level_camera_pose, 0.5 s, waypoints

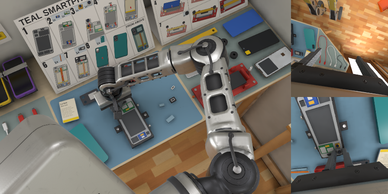R -108 946 372, 0 100 0, -88 0 -48, 21. L -373 693 53, 0 100 0, -84 0 -54, 110. Base. Camera 981, 0 92 39, 100 0 0
R473736343500600500412500452021 L407673263500600500416500446110 B500500500

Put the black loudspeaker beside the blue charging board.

R479733344500600500412500452021
